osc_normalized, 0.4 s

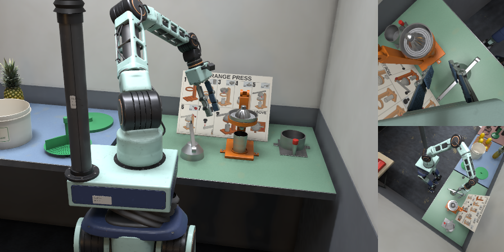R 542 -203 199, -13 -40 -91, -89 45 -7, 50. Base. Camera -994 -190 771, 92 5 -39, 7 -100 4

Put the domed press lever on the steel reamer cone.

[0.026, 0.222, -0.142, 0.071, -0.019, -0.709, 0.27, 0.000, 0.000, 0.000]
